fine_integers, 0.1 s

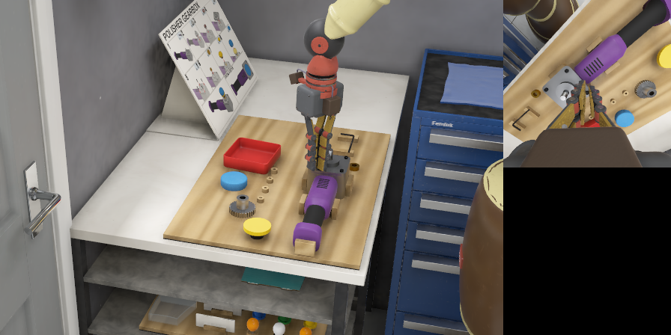R 532 -53 96, 0 0 -100, 66 75 0, 8. Base. Camera 385 1549 943, 15 -87 -48, -98 -19 2
53217,-5252,9640,11033,29375,-21,765,0,0,0

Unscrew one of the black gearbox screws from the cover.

53186,-5306,9574,11122,29347,-48,2101,4,3,0
